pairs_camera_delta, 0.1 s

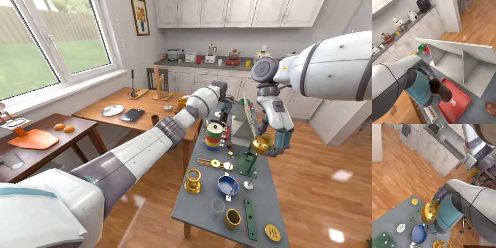R 301 69 475, -1 80 60, 1 60 -80, 72, tips 24 10 153, 30 102 155, 5 103 154. L 289 -76 954, 0 81 58, -68 42 -60, 48, tips 21 -24 153, 30 -93 155, 6 -92 155. Base. Camera 700, 0 -81 -59

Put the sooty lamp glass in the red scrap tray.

R: position x=+0 y=+0 z=-1 rotation rx=+0.0 ry=+0.0 rz=+0.1 grip=-15 thumb thumb_x=+1 thumb_y=+18 thumb_z=-1 index index_x=+0 index_y=-10 index_z=-1 middle middle_x=+1 middle_y=-8 middle_z=-1 | L: position x=+3 y=+19 z=+21 rotation rx=+0.6 ry=-0.1 rz=-0.2 grip=-15 thumb thumb_x=+2 thumb_y=-17 thumb_z=-3 index index_x=-1 index_y=+13 index_z=-2 middle middle_x=+0 middle_y=+4 middle_z=-2 | base forward=+0 left=+0 turn_left=+0.0
